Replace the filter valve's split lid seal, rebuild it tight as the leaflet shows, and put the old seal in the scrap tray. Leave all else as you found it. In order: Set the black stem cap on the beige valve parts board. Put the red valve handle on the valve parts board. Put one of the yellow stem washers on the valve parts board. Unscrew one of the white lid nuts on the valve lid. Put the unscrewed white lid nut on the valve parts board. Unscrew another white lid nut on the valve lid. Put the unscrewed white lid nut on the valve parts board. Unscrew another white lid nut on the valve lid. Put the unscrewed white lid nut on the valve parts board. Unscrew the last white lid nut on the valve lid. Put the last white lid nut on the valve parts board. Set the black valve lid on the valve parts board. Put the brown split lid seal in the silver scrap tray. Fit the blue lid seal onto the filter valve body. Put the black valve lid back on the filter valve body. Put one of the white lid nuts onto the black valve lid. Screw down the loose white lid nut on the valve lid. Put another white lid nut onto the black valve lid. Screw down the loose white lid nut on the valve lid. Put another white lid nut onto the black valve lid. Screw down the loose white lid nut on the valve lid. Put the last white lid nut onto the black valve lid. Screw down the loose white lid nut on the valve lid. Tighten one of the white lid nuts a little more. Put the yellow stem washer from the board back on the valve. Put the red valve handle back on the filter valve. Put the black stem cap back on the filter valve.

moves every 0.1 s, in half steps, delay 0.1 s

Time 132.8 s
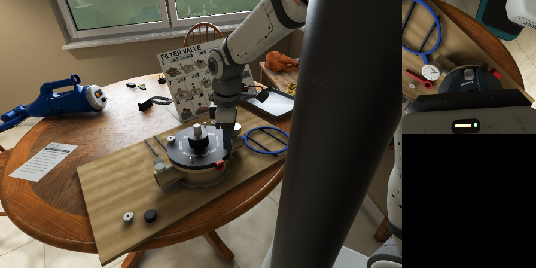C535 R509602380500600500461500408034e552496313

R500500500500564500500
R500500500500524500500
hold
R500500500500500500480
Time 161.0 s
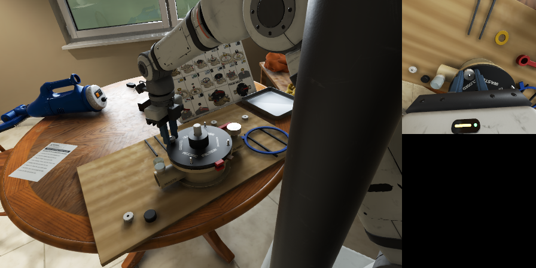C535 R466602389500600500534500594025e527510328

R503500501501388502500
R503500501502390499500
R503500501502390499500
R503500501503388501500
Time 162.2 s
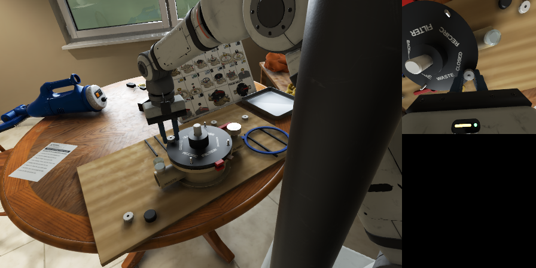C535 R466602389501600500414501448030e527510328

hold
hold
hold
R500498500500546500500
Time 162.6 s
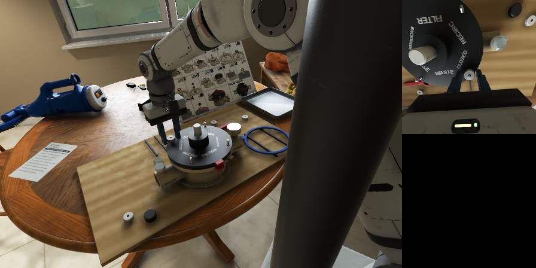C535 R467602389500600500415500447033e527510328

R499498498500592500500
R499500498500608500500
R502500499500610500500
R501500502498610501500
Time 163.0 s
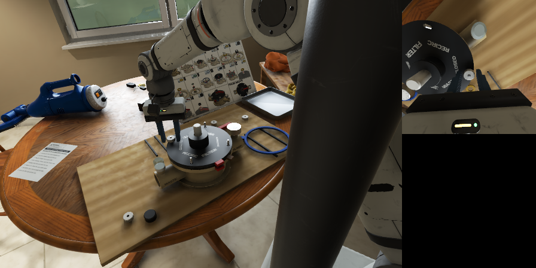C535 R467602389500600501404500530033e528510327

R500500500498610501500
R500500500499612498500
R500500500499610498500
R500500500500610500500
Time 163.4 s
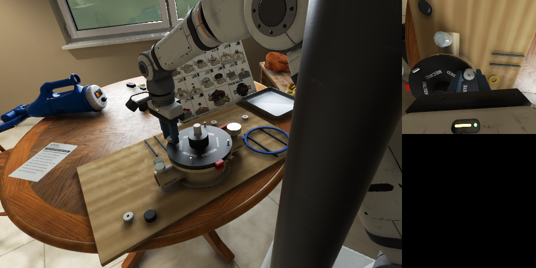C535 R467602389500600500458500591033e527510328

R500500500500610500500
R500498500498610501500
R500500500498610501500
R502500499499610498500
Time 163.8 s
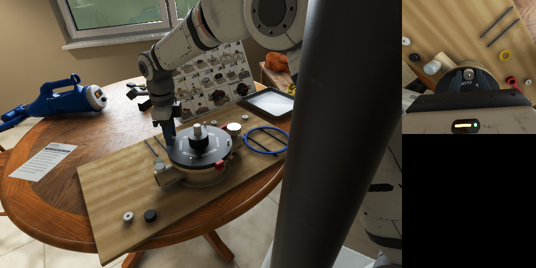C535 R467602389500600500539500592033e528510328

R499500498499610498500
R500500500498610501500
R500500500498612501500
R500498500500612500500
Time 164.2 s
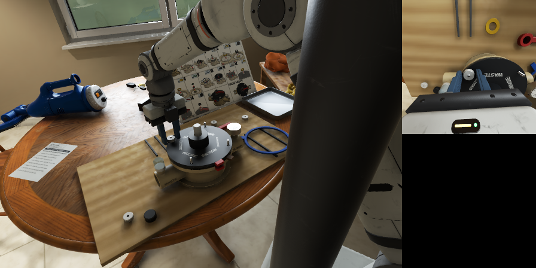C535 R467602389500600500591500542033e527510328

R500500500499610498500
R500500500500610500500
R500500500500610500500
R500498500498610501500
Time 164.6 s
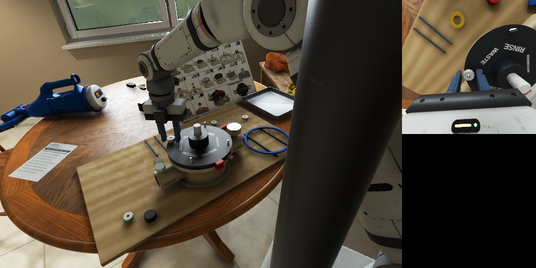C535 R467602389500600500592500461033e527510328

R500500500498610501500
R500500500500610500500
R500500500499610498500
R500500500500610500500
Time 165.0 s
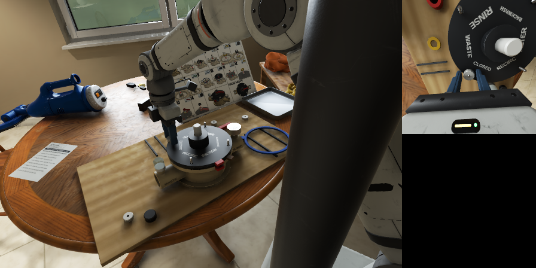C535 R467602389500600500523500403033e527510328

R500500500500610500500
R502498499500610500500
R500500500498602501500
R500500500500564500500
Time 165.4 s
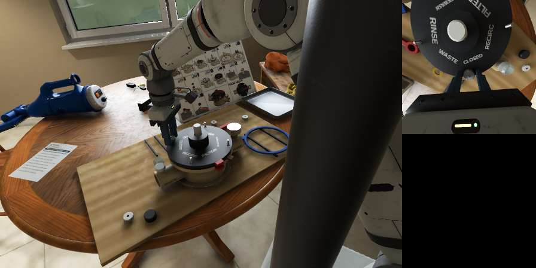C535 R467602389499600500455500411033e528510328

R500500500500524500500
hold
R500500500500500500480
hold
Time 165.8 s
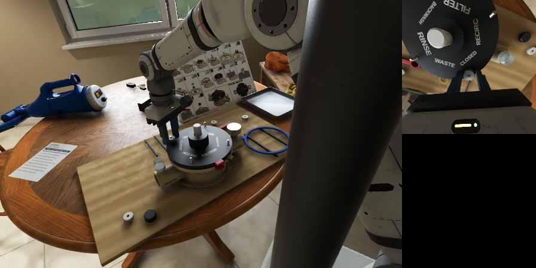C535 R467602389499600500445500416033e528510327

hold
hold
hold
hold
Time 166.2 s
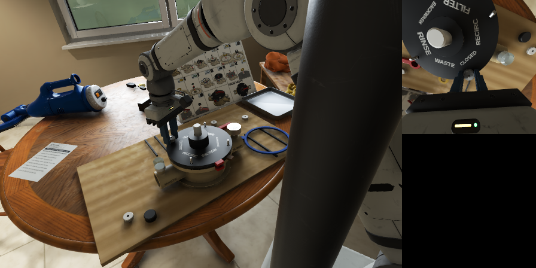C535 R466602389500600500445500416025e528510327

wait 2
R501498502500452500500
R501498502500406500500
R500498500500392500500
R500498500500390500500
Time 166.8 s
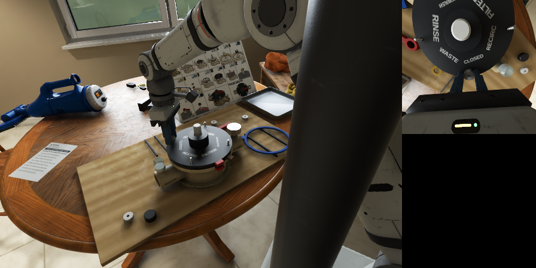C535 R467602389500600500497500400025e527510328

R500498500501388502500
R500498500501390502500
R500498500503390501500
R500498500503390501500
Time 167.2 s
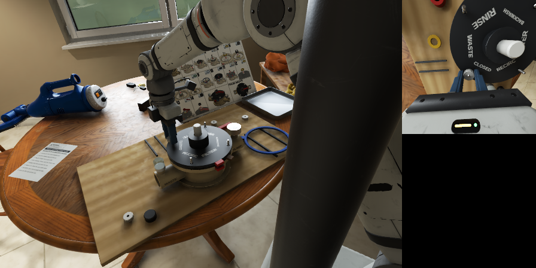C535 R466602389500600500579500439025e527510328

R502498499501390502500
R502498499501390502500
R502498499501388502500
R502498499501388502500
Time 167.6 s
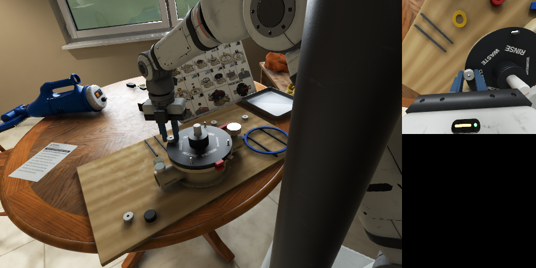C535 R466602389500600500600500508025e527510328

R502498499500390500500
R502498499500390500500
R502498499500390500500
R502498499500390500500
